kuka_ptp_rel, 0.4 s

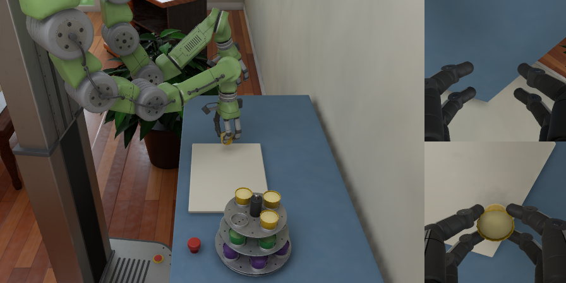R joints -47 16 31 49 140 117 66, 428 170 76, 1 0 -100, -51 86 0, 26, tips 18 -21 146, 18 21 146, -18 21 146, -18 -20 146. L joints 32 -2 15 112 128 134 46, 437 432 171, 27 21 -94, -62 78 0, 54, tips 19 35 146, 18 -35 147, -18 -34 146, -18 34 146. Torso joints 816. Base. Camera 518 -1054 919, -9 81 -58, 99 12 0

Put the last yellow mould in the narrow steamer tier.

R: PTP_REL {A1 6.86, A2 -15.37, A3 14.94, A4 9.23, A5 -8.82, A6 14.29, A7 -15.71}
R: GRIP(11.5)
L: PTP_REL {A1 0.03, A2 0.09, A3 -0.05, A4 -0.11, A5 0.06, A6 -0.07, A7 0.03}
